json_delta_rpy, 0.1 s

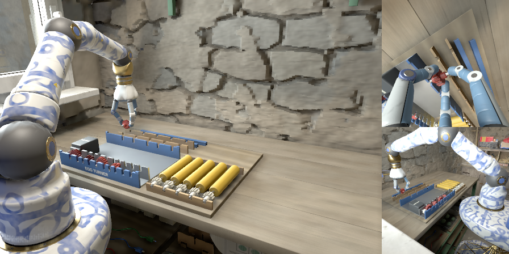R 595 230 90, -1 -1 -100, 50 -86 1, 26, tips 0 -24 146, 12 7 146, -22 13 146. Base. Camera -223 -541 433, 81 49 -32, 51 -86 -3

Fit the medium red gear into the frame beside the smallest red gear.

{"arm": {"position": {"x": -17.0, "y": -15.9, "z": 0.0}, "rotation": {"roll": -0.5, "pitch": 0.2, "yaw": 0.0}, "grip": 0.08, "thumb": {"thumb_x": 0.0, "thumb_y": 1.0, "thumb_z": -0.5}, "index": {"index_x": -1.7, "index_y": -0.4, "index_z": -0.9}, "middle": {"middle_x": 1.0, "middle_y": -0.5, "middle_z": -0.5}}}
